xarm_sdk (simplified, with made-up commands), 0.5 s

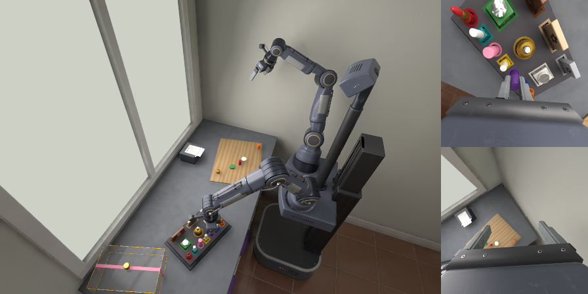R 462 -321 512, 41 -23 -88, -49 -87 0, 105. L 444 473 79, 1 0 -100, 46 -89 0, 18. Base. Camera 210 963 1169, 26 -67 -70, -93 -36 0
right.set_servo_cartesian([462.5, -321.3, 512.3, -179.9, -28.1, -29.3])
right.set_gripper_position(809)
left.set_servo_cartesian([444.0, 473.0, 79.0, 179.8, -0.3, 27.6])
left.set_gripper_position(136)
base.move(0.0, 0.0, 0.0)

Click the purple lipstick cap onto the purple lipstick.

right.set_servo_cartesian([462.6, -321.2, 512.1, -179.9, -28.0, -29.4])
left.set_servo_cartesian([444.1, 472.6, 70.2, 179.7, -0.3, 27.6])
left.set_gripper_position(0)
base.move(-0.1, -0.1, 0.0)
